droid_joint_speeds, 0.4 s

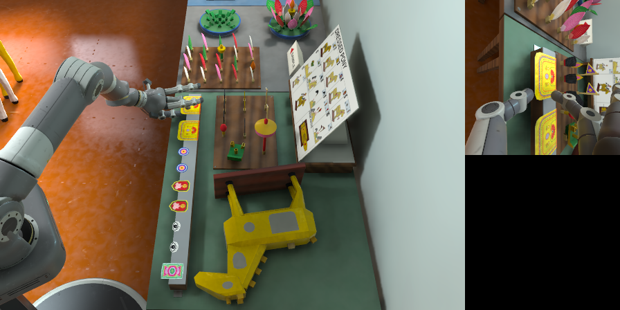R joints -37 75 19 72 -122 58 135, 699 459 52, 78 -7 -63, 56 -39 73, 33, tips 0 -29 175, 30 125 157, 0 27 178, -30 122 159. Torso joints 793. Base. Camera 279 -698 1266, 31 55 -78, 87 -50 -1

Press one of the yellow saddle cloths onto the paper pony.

[0.02, -0.02, 0.00, 0.01, 0.01, -0.02, -0.01, 0.79, 0.000, 0.000, 0.000, 0.000, 0.000, 0.000, 0.000, 0.000, 0.000, 0.000, 0.000, 0.000, 0.000, 0.000, 0.000, 0.000]
